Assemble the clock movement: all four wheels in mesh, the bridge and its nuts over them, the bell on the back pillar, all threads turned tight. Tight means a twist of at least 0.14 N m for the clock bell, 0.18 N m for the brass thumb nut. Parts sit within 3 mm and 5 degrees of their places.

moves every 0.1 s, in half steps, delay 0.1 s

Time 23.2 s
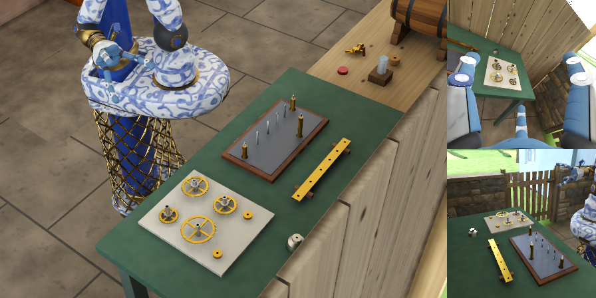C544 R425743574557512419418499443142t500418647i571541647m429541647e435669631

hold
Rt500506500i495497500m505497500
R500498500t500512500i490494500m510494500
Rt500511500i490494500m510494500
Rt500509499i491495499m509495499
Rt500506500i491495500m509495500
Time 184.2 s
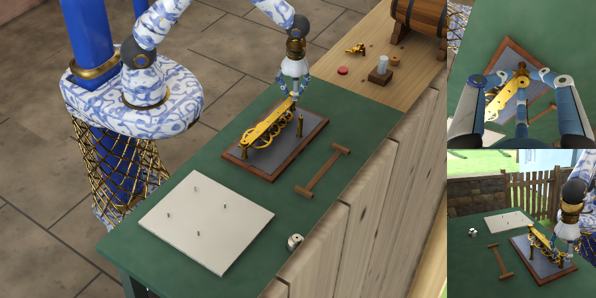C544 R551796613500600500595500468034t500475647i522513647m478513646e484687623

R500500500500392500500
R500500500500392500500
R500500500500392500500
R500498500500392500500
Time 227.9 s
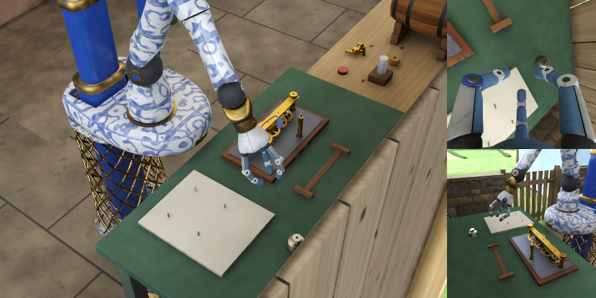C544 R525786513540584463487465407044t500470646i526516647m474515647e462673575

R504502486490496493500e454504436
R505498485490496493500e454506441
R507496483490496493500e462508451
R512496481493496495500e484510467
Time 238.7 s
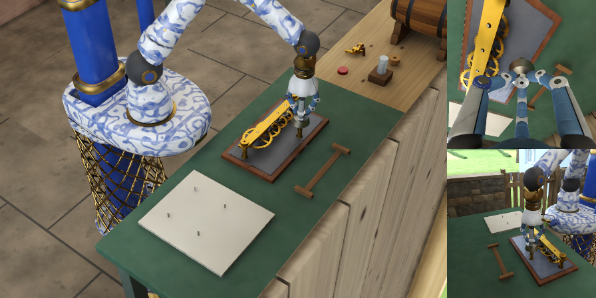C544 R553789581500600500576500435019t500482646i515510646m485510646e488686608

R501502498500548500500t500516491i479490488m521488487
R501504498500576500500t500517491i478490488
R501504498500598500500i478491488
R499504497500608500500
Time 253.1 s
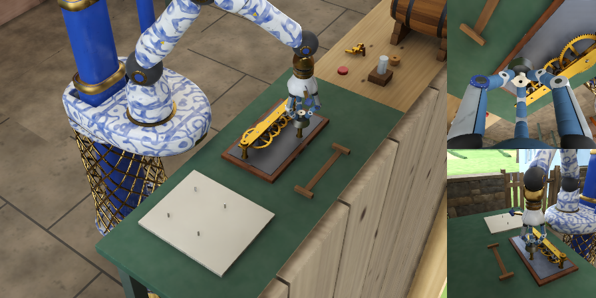C544 R553789581500600500414500551023t500478647i516509647m484509647e484682586

R500500500500588500500t500511495i489494493m513492492
R500500500502600501500t500517492i482490488m519486487
R501498498502604501500t500517492i481490488m520484486
R501498498499604502500
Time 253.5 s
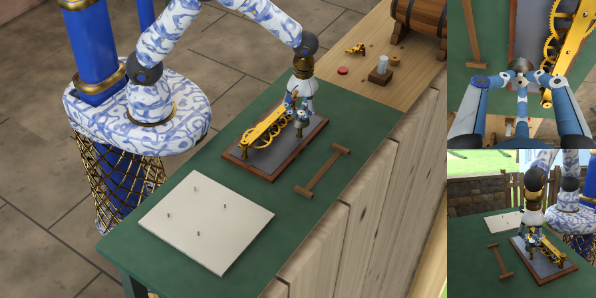C544 R553789581500600500469500595019t500480646i514508645m487510646e485682590

R501498498499604502500m519484487
R499498497500606500500e502502529
R499496497500606500500m518483486
R498496499500606500500
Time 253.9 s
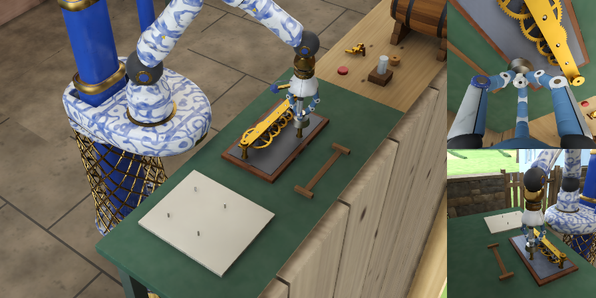C544 R553789581500600500547500588019t500480646i514509645m487511646e486683596

R498498499500604500500
R498498499500606500500m518482486
R496496498500604500500
R496496498500606500500e504508530
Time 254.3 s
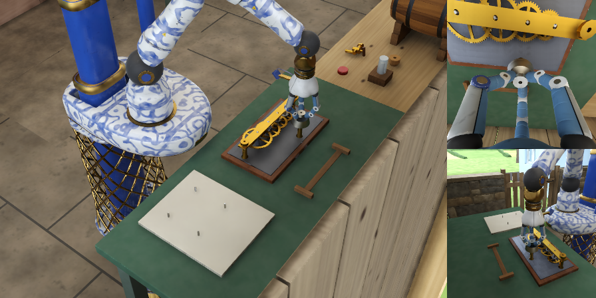C544 R554789581500600500596500529019t500481646i514509645m486510646e487684600

R496498498502606501500m517481486
R496498500502606501500
R496498500500604500500
R495498502499606502500e505510533
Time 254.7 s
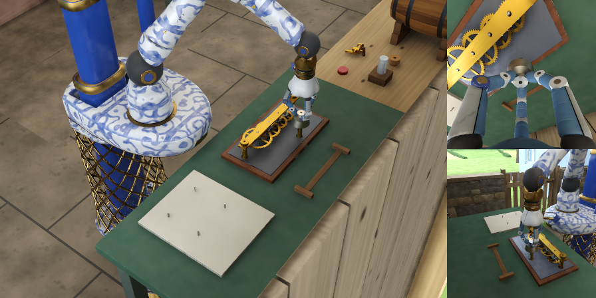C544 R554789580500600500588500452019t500481646i514509645m485508646e488686606

R495498502500604500500
R497498503500604500500m520484486
R497498503500604500500
R497498503500604500500i483488489m521486486e506518535
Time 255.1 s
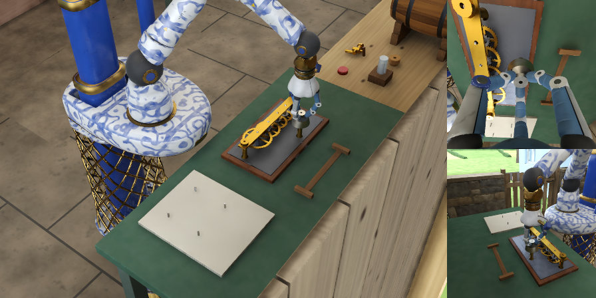C544 R553789580500600500527500404019t500481646i514509645m484506646e489688613

R497498503500604500500
R498498504500606500500
R498498504500606500500
R498498504500604500500
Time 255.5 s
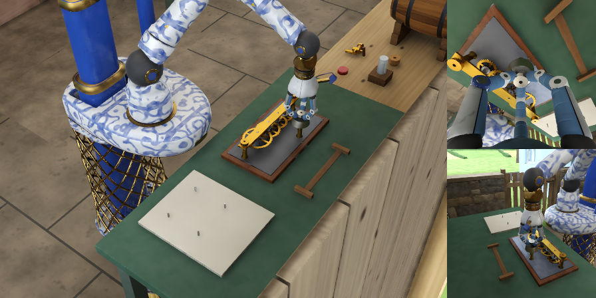C544 R553789581500600500451500413019t500481646i515509646m485507646e491692620

R500498504500606500500e508524536
R500498504500606500500
R500498504500606500500
R499498502500606500500
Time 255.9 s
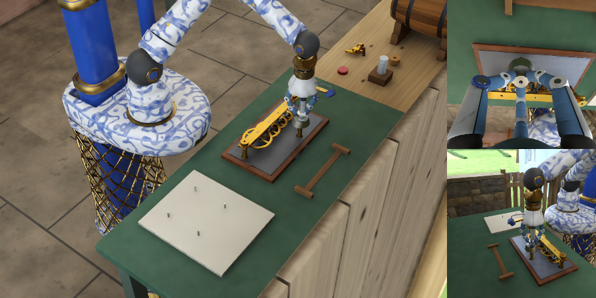C544 R553789581500600500404500474019t500481646i515508646m485507646e493698626

R499498502500598500500e507530529
R501498503500560500500i481490488m520487486
R502498501500522500500
R500498500
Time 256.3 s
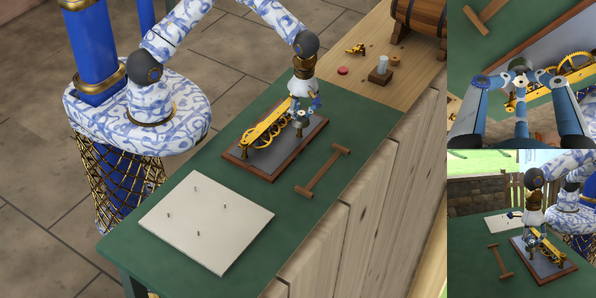C544 R553789581500600500402500521019t500481646i515508646m486508646e494702630

hold
Rt500512495i485492492m515489491
R500498500500496500500t500504499i495497498m505496498
R500496500500488500500t500499500i501500500m499500500
R500498500500470500500i501501500m499501500
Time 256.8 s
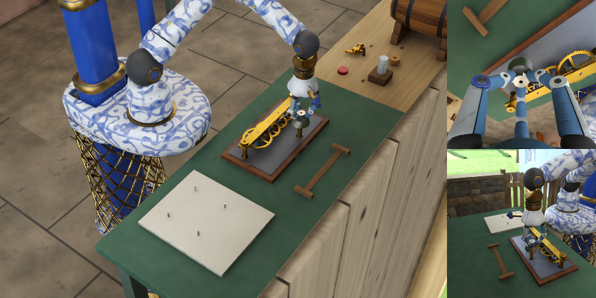C544 R553789581500600500402500519021t500480647i516509646m485508647e494701630

R500500500500448500500t500499499i501501499m499501499
R500500500500424500500t500498499i502500499m499501499
R500498500500406500500t500496500i503501500m497502500
R500498500500398500500t500497500i503501500e491476474
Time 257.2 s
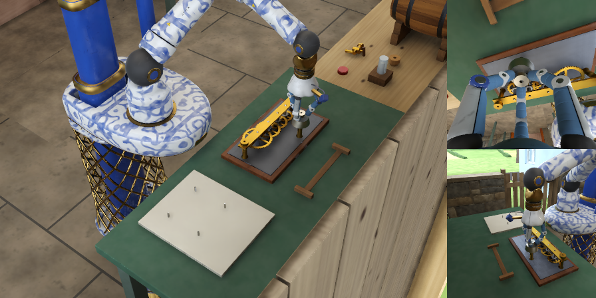C544 R553789581500600500404500474026t500478646i518510646m483509646e492697626

R500500500500394500500t500499500m497502500
R500500500500396500500m497502500
R498498499500396500500t500500501i501501500
R498498499500396500500t500499501e493482471
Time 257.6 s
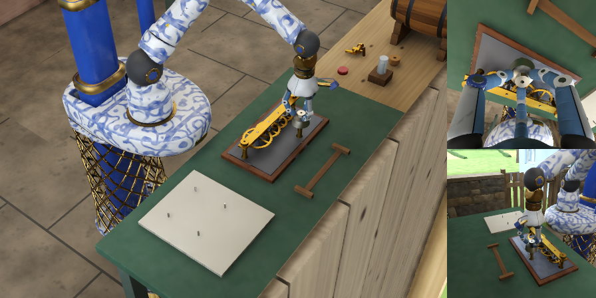C544 R553789581500600500443500418031t500476646i521512646m480511646e491693621

R501500498502396501500m499501500
R501500498502396501500i501501501
R500498500500396500500
R499498502500396500500e493486475
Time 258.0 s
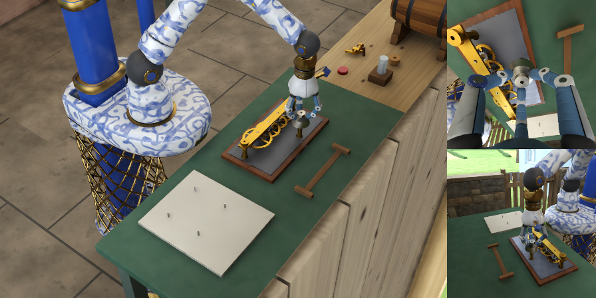C544 R553789581500600500518500402034t500475647i522512646m478512646e489689614

R500500500500396500500
R500500500500396500500
R500498500500398500500
R500500500502398501500
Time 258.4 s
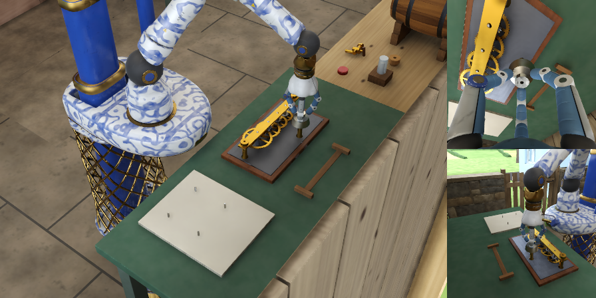C544 R553789581500600499588500452035t500475647i522513647m478512646e487685606

R500500500502396501500e497492477
R500500500500394500500
R499500502500396500500
R500498500500398500500
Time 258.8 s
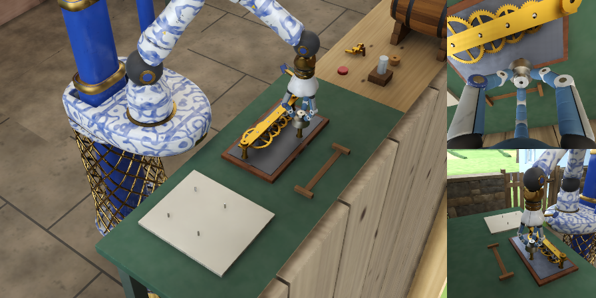C544 R553789581500600500596500528035t500475647i522513647m478512646e487684600

R501498498500396500500
R498500499500396500500
R498500499500396500500e495496481
R498500499500396500500
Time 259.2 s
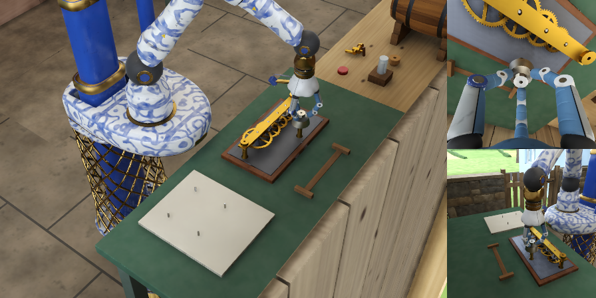C544 R553789581500600500547500588035t500475647i522513647m478512646e486682595

R499500502500396500500
R500500500500396500500
R500500500500396500500
R500498500500396500500e497500481
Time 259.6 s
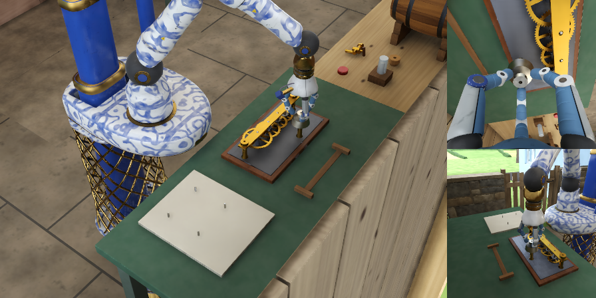C544 R553789581500600500471500596035t500475647i522513647m478512646e485682589

R500498500500396500500
R500500500500396500500
R500500500500404500500
R498500499500440500500
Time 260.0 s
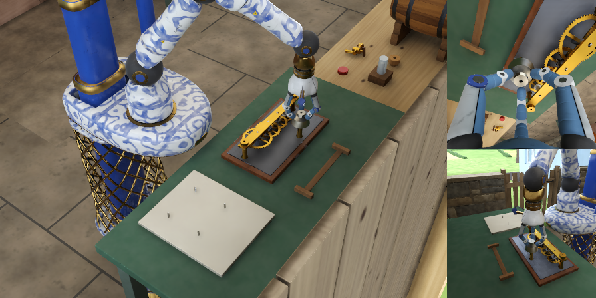C544 R553789581500600500412500548035t500475647i522513647m478512646e484682585

hold
hold
hold
Rt500505500i495497500m504498501
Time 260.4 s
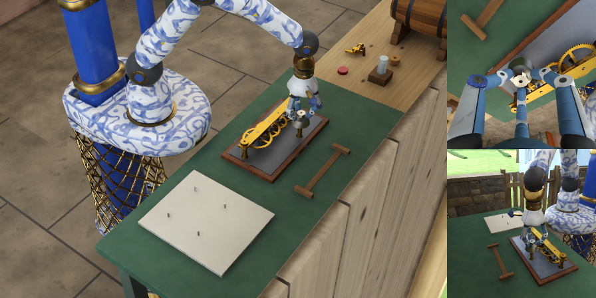C544 R553789581500600500405500531035t500475647i522513647m478512646e484682584

R500498500500502500500
Rt500506500i495497500m504498500
R500500500500504500500i495497500m505497500
R500500500500506500500t500500499i495497500m505497500
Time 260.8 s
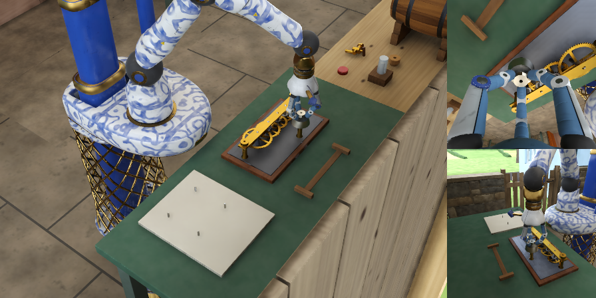C544 R553789580500600500406500533024t500480647i517510647m483510647e484682584

R499500502500512500500i499499499m505497499
R499500502500528500500t500503499i497498498m502499499
R500500500500546500500t500511497i488494494m509495495
R500500500500568500500t500516494i481490490m515490491
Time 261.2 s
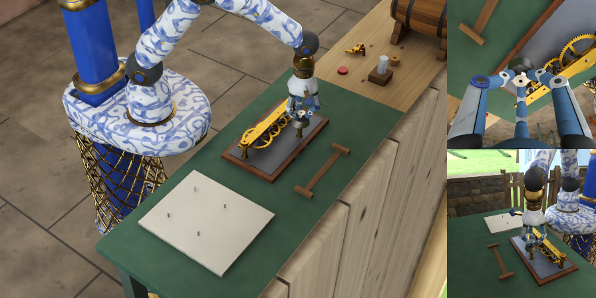C544 R553789581500600500414500552021t500480647i517509647m486509647e484682585

R498500499500588500500e502498525
R498500499500598500500t500515493m515490491
R500500500500604500500t500517492i482488489m517489489
R498500499500606500500t500518491i480487488m520488488
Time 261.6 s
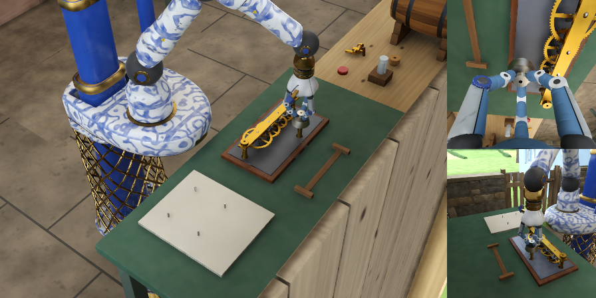C544 R553789581500600500470500595019t500481647i515509647m486508646e485682590

R498500499500604500500t500519491i479486487m520488487
R498500499502604501500e503504528
R498498499502606501500
R498498499500606500500
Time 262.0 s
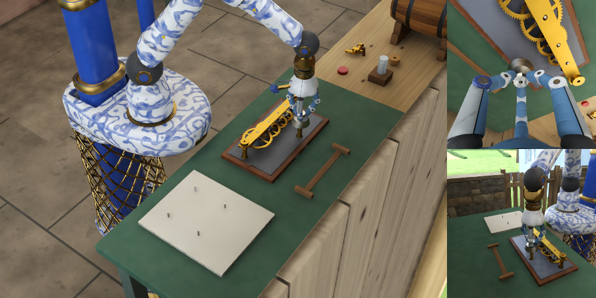C544 R553789581500600500546500589019t500481647i514509647m485508646e486683596

R498498499500604500500m522487486
R499498502500604500500
R499498502500606500500
R497498501500606500500e506508531
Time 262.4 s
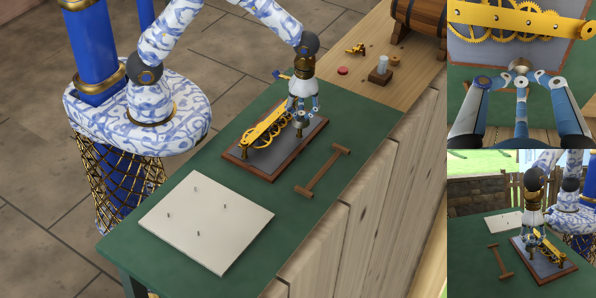C544 R553789581500600500596500529019t500482647i515509647m485509646e487684600

R497500501500604500500
R499500502500606500500
R497498501502606501500
R497498501502604501500
